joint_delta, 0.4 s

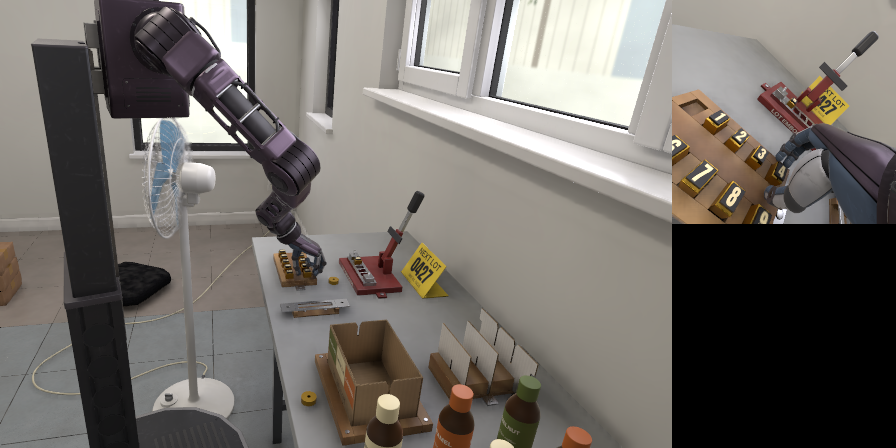R joints 44 30 -110 90 0 -68 118, 393 -105 33, 0 0 -100, 97 -24 0, 31, tips 13 18 104, 20 61 106, 6 61 105, -8 33 55, -18 33 50. Torso joints 926. Base. Camera -94 -1102 612, 46 81 -37, 88 -47 6

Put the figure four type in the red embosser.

R500499500498501500500489t499505500i500493500m500494500r500500500l500500500 B500500500
